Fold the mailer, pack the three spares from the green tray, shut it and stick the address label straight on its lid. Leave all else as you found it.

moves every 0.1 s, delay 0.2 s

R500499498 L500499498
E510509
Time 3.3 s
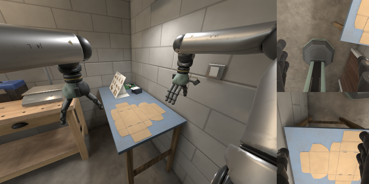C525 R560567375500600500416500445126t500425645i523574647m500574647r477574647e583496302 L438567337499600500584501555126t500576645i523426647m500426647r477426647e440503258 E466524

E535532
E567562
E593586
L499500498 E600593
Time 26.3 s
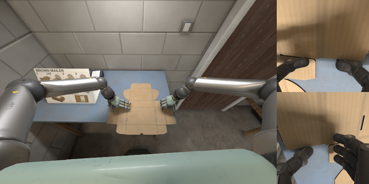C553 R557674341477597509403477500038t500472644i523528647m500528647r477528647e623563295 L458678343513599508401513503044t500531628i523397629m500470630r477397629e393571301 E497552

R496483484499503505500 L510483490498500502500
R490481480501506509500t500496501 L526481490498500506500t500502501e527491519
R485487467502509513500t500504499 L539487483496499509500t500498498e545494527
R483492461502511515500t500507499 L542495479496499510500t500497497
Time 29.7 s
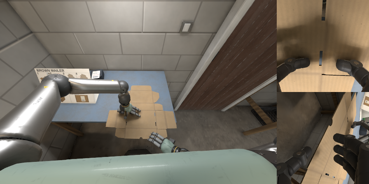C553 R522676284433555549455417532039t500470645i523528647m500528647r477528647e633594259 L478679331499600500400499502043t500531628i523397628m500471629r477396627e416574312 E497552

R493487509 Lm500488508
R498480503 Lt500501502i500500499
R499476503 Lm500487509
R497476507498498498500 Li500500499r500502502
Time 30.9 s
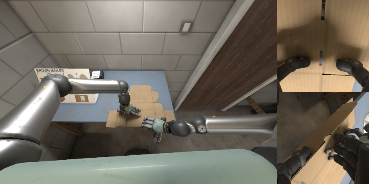C553 R513658301437574524431433527041t500469645i523528647m500528647r477528647e631578280 L478679331499600501400499501043t500532629i523398629m500471629r477397629e415574312 E497552

R503511526498492493500t500507499 Lr500503502
R504516524499494495500
R504519520500497496500t500501500 Li500499498m500482508
R504518515t500498501 Li500499498r500501501
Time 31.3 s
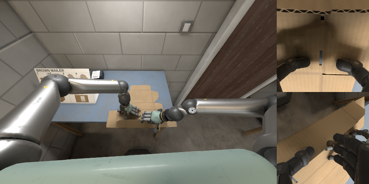C553 R515664311443581513421441519031t500479643i523528647m500528647r477528647e625575289 L478679331499600501400499501043t500532629i523398629m500471629r477398629e416574312 E497552

R502519514t500493502 Lt500503502i500499498r500502502
R501518512t500488505 Li500499498
R500514511t500483506 Li500498497m500481508r500501501
R499512510t500478508 Li500497496r500502502
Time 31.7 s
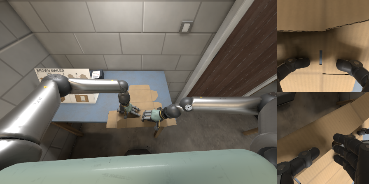C553 R516668314444582512420442519022t500488638i523528647m500528647r477528647e624577291 L478679332499600501400499500043t500532629i523398629m500471629r477398629e415574313 E497552

Rt500473509 Lt500502502i500497495
Rt500470510 Li500496494
Rt500466510 Li500495494
R498506508t500463510 Li500495493m500481508
R499498504500501501500t500460509 Li500494492r500502503
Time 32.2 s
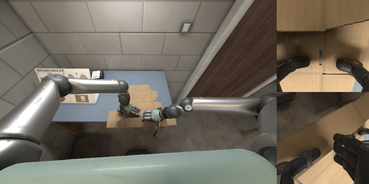C553 R516667314444582513420442518023t500487638i523528647m500528647r477528647e624577291 L478679332499600501400499500043t500531629i523397629m500471629r477398629e415574313 E497552

R501491496501501503500t500460506 Li500494492m500480508
R505487485502503506500t500463503 Li500498498r500502502
R507487475502505508500e522496469 Li500500501m500481508r500501501
R506489468503505509500t500485499e522498465 Li500501501
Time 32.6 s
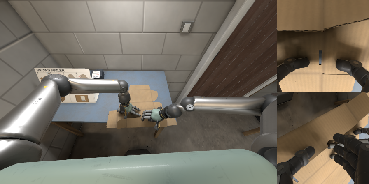C553 R517661310440579515424438519051t500458647i523528647m500528647r477528647e629575285 L479679331499600501400499501044t500531629i523395626m500470629r477398629e416574312 E497552

R504496464503504509500t500497499e518502465 Li500502502
R503506462502505507500t500516499e513507469 Lt500504502
R503509471501504504500t500523499
R502505486t500522498
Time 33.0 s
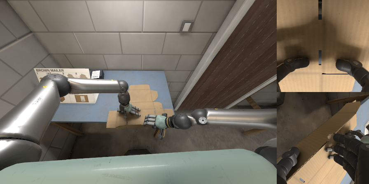C553 R518659296433571522433429522062t500447647i523528647m500528647r477528647e636576271 L478679331499600501400499501044t500531629i523396628m500470629r477397629e415574312 E497552

Rt500515498
hold
Lm500481508
R499500500t500502500
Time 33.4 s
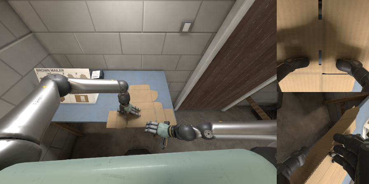C553 R519661292432570524434428523041t500469645i523528647m500528647r477528647e637577269 L478679331499600501400499501044t500531629i523396628m500470629r477397629e416574312 E497552

R500499500500499499500t500499500i500503500m500503500r500503500 L498512496
R503495503499495494500t500495500i500506500m500506500r500506500 L498506496
R506491505498491489500t500491500i500510500m500510500r500509500 L499499496t500505502m500480508
R507488506498489486500t500490500i500510500m500510500r500510500 L500492496t500507506m500476510
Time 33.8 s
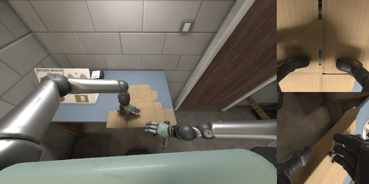C553 R519660292434572521431431521043t500469645i523530647m500530647r477530647e637575270 L478678331499600501400499501046t500533630i523397629m500469630r477397629e415574312 E497552

R508488506498489485500 L500487495500500501500t500507508m500475510r500499500
R509488505498488484500 L495487491500500494500t500507510m500479510
R509488505498488484500 L490489487500500486500t500506510m500497508e455495483
R507489506498488484500 L486491484500499482500t500504507m500510505
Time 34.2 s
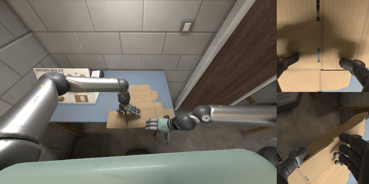C553 R524655294450586508414449508061t500460645i523539647m500539647r477539647e632570280 L476673328504600500400504501083t500542639i523397629m500441643r477397629e411571310 E497552

R506490509498489484500 L486490484500499481500m500515502
R504494520499492484500 L487491485500499481500
R501499532500496485500e462484542 L489491486500499481500t500500501
R499507540501498486500 L489492485500499481500
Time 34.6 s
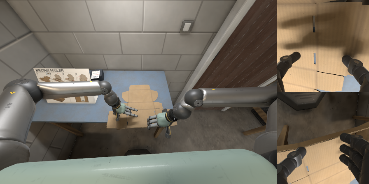C553 R527652300467594501406467498062t500459645i523539647m500539647r477539647e622563296 L473670322528596501404528500075t500546645i523397629m500453647r477398630e389572297 E497552

R497515544502499486500 L489491484500499481500
R496526540502500487500 L489491485500499481500
R497533534502501488500 L489492485500499481500
R499535529501501490500 L489492485500499481500t500500499
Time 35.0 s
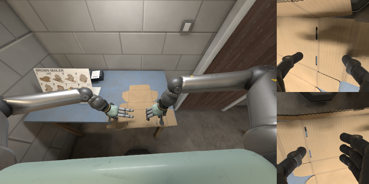C553 R527658318487599502401487495062t500459645i523539647m500539647r477539647e605562310 L468666316553585501415553499073t500546645i523397629m500455647r477398630e372573279 E497552

R499532523501500492500t500498500i500502500m500502500r500502500e468512514 L490491485501499482500
R500527512501500495500 L490492485501499482500
R500523504 L490493483500499482500
R501519500 L491495475500499484500
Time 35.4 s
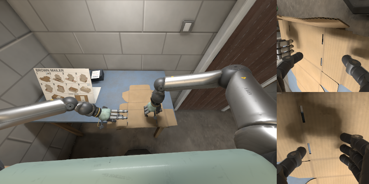C553 R526673328499600503400500496065t500458645i523541647m500541647r477541647e592567316 L463661309576565503435576498073t500546645i523397629m500455647r477398630e363573262 E497552

R501515499 L497498466500499487500
R502516499 L508504463500500492500
L519508468500500496500
Rt500501501i500503502m500503501 L529509480500500498500e505511508
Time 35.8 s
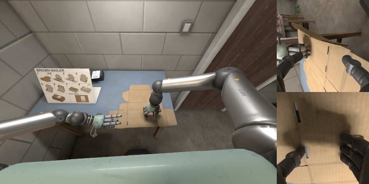C553 R526675330499600503400499496065t500456644i523539645m500539646r477541647e592569318 L463661299585553504447585498073t500546645i523397629m500455647r477398630e360573253 E497552

Ri500504502 L532508493500500498500
Rt500502502i500504503 L518500511
Ri500505503m500504502 L502494524
L499491529
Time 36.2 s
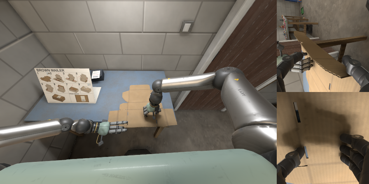C553 R526675329499600502400499496065t500457644i523539645m500539646r477541646e591569318 L473663296587550504450587498073t500546645i523397629m500455647r477398630e362578257 E497552

Ri500505503 L505492527
Ri500506503m500505501 L512494524t500500501
Rt500502501 L516494521
Ri500507502m500506501 L519495516
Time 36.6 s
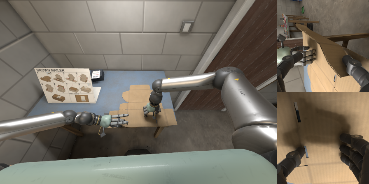C553 R526675329499600502400499496064t500457645i523539646m500539647r477541646e591569318 L475660306587550504450587498074t500546645i523397629m500455647r477398630e364578263 E497552

L521497511
Ri500507502m500506501 L523499506t500499500
Ri500508502 L523500502
Rm500506501 L523501497
